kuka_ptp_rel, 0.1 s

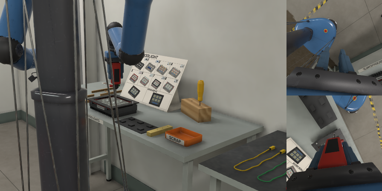R joints -37 19 90 0 -109 -4, 453 64 213, 0 1 -100, -65 76 1, 46. L joints 9 -43 127 0 -84 -84, 170 229 116, 0 0 -100, 97 25 0, 28. Torso joints 834. Base. Camera -1061 -647 557, 91 34 -26, 35 -94 0

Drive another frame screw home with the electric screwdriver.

R: GRIP(36.2)
L: PTP_REL {A1 -0.11, A2 0.00, A3 0.01, A4 -0.01, A5 -0.01, A6 0.11}
